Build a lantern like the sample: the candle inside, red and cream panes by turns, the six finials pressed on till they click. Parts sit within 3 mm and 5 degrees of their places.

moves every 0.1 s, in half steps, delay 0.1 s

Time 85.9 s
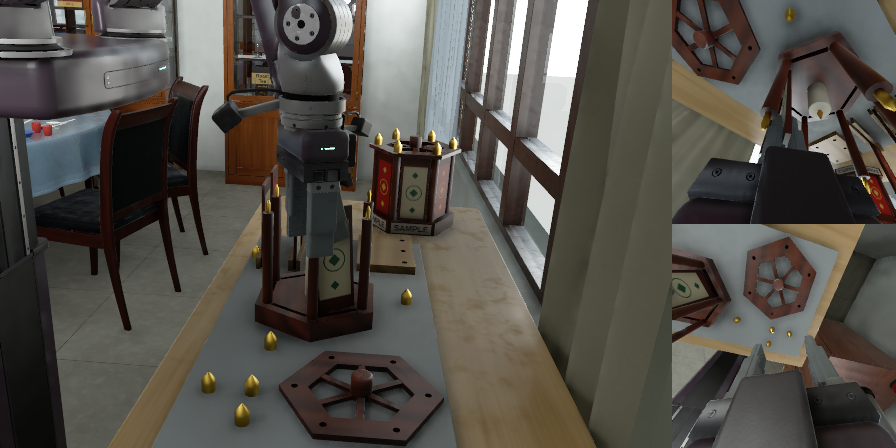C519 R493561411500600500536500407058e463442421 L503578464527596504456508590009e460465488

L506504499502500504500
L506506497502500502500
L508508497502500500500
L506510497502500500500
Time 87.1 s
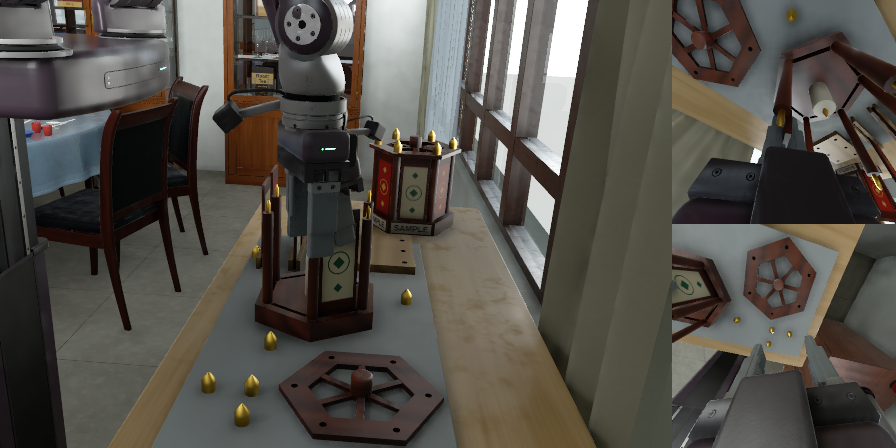C519 R493561411500600500536500407058e463442421 L506579462521597507456503590009e462467486

L500492500
L503484494
L507484487502500502500
L508490485504500502500
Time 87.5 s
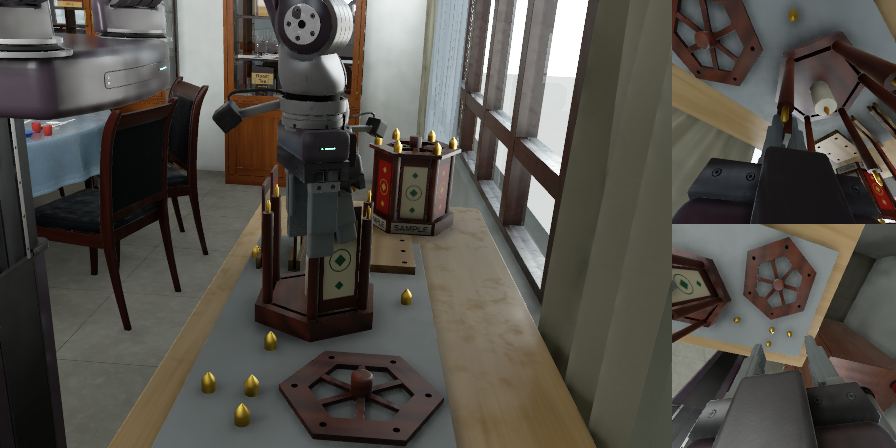C519 R493562411500600500536500407058e463442421 L506577461521598508456502590009e462466486

L503498488
hold
L498500502
hold
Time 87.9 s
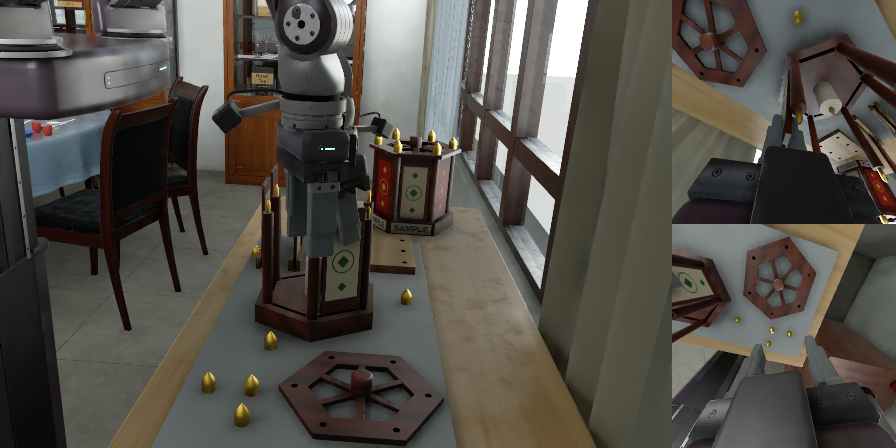C519 R493561411500600500536500407058e463442421 L507577459520598509456500590009e463468485

hold
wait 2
L498498504
L497500508498500498500
L495500512496500496500
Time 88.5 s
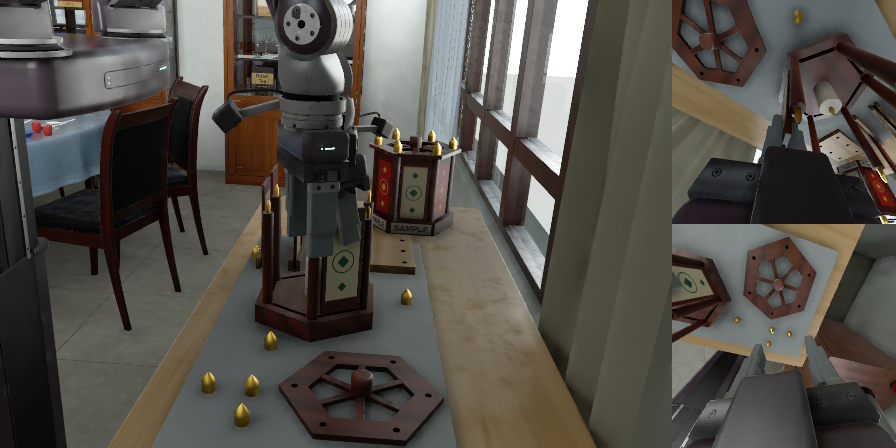C519 R493561411500600500536500407058e463442421 L507577459520598509456500590009e463468485

L493500513494500495500
L493500511495500493500
L493500511495500493500
L493500509497500494500
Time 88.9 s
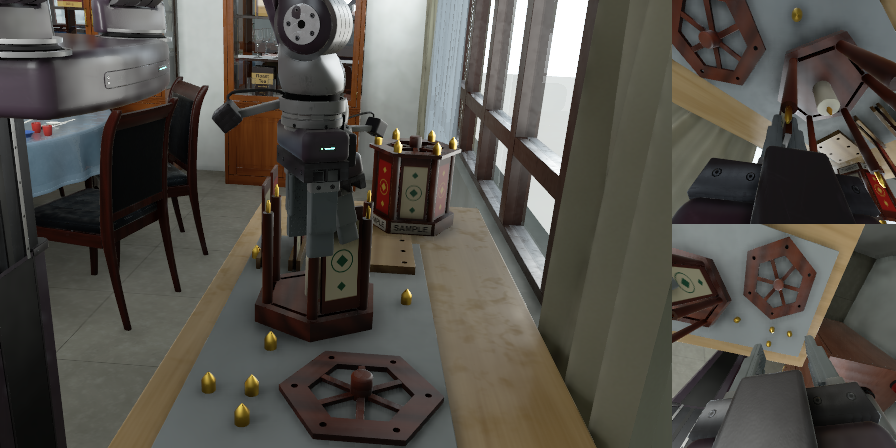C519 R493561411500600500536500407058e463442421 L507577461523597506456505590009e462466486

L493500509497500494500
L493504507
L495504506
L495504506500500498500
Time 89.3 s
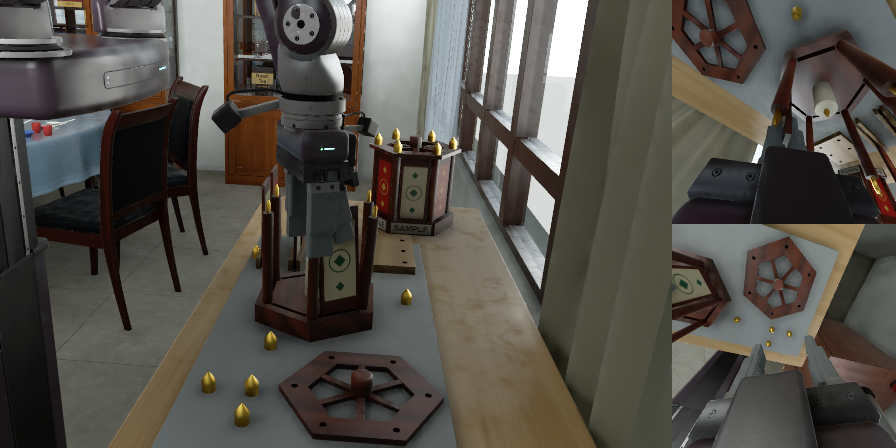C519 R493561411500600500536500407058e463442421 L505578462527596503457509590009e461465487

L493502505
L493500505500500498500
L491498507502500498500
L491498509
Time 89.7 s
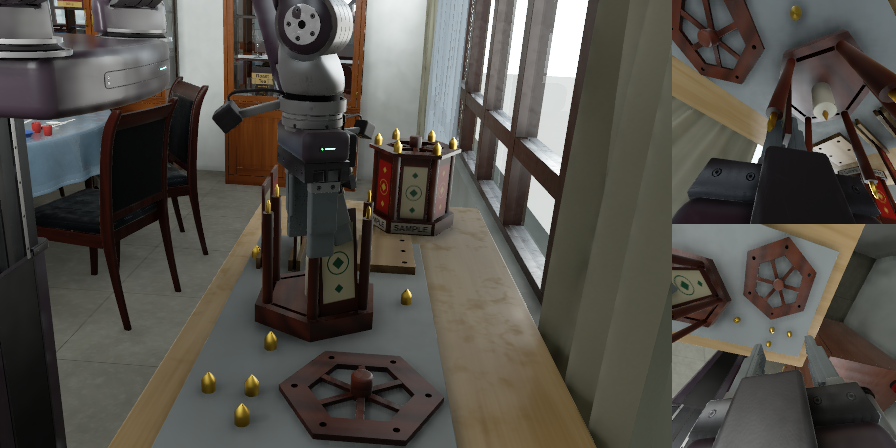C519 R493562411500600500536500407058e463442421 L505579463528596503457510590009e460466488

L491500511
L491500509
L491502505
L494504503503500506500
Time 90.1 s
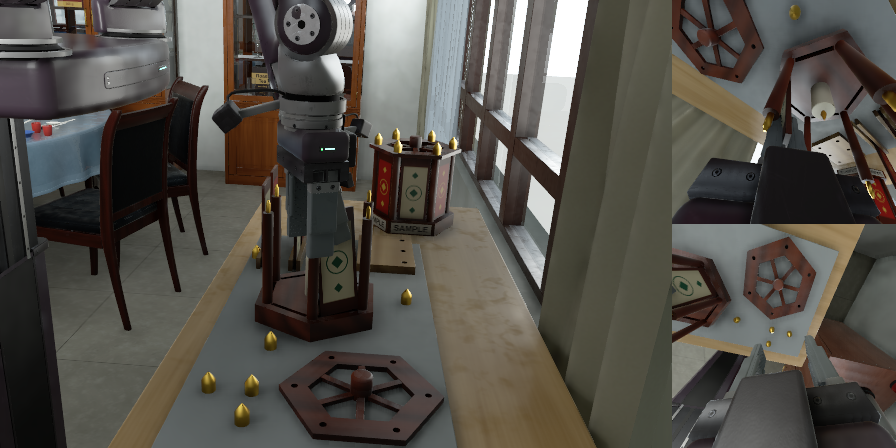C519 R493562411500600500536500407058e463442421 L504579463529596503457511589010e459465488

L498504504503500508500
L502506502505500509500
L504506502505500507500
L504508502506500505500
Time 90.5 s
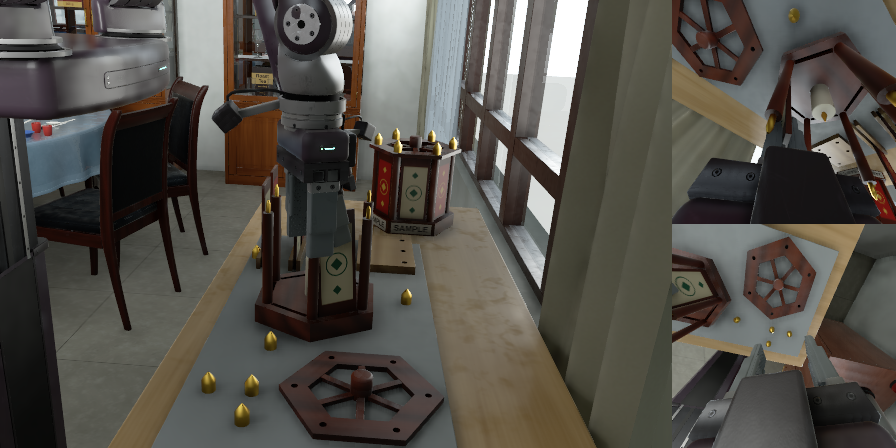C519 R493561411500600500536500407058e463442421 L505579463526597504456508589010e461466487

L504506500506500505500
L502506500506500505500
L502506498506500505500
L502508498506500505500
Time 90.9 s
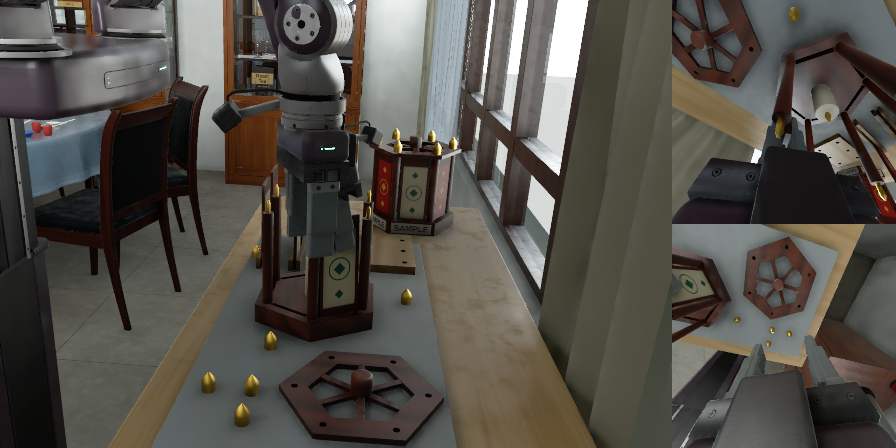C519 R493561411500600500536500407058e463442421 L506581462522597507456504590010e463469486

L500508498506500503510
L498506500504500502509
hold
hold
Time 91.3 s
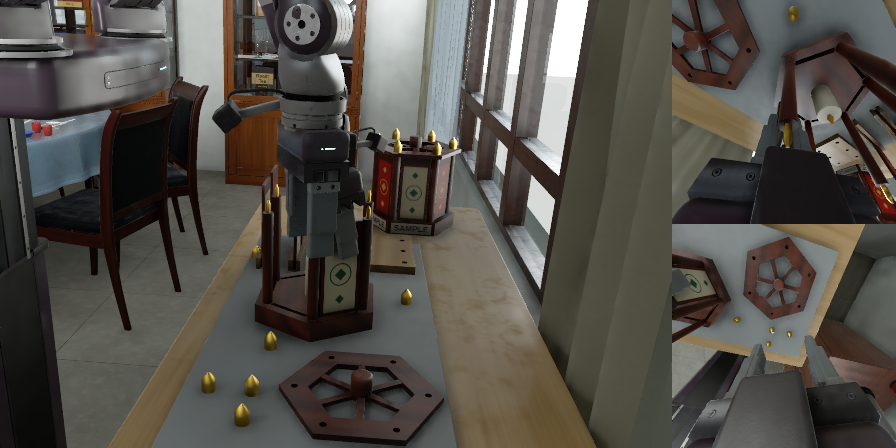C519 R493562411500600500536500407058e463442421 L506583461520597510456500590018e463472485

hold
hold
L500466502
L500436502
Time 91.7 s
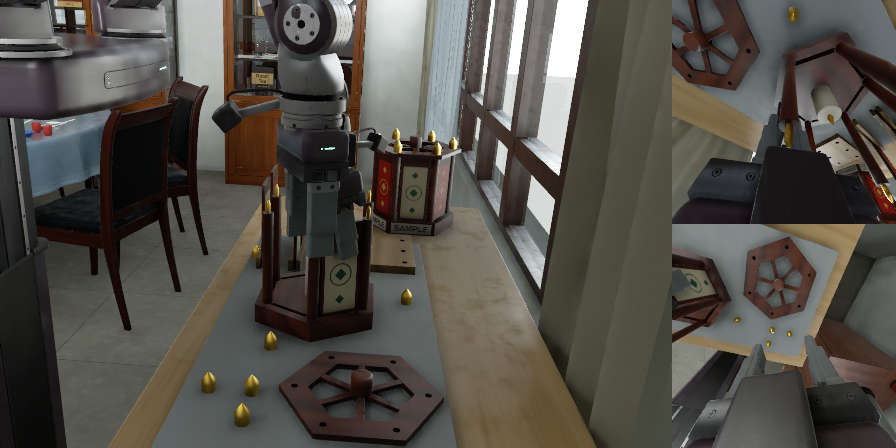C519 R493561411500600500536500407058e463442421 L506583461520598510456500590018e463472484

L498418502
L495422508500500502500
L489434527495498508500
L483452546490492515500
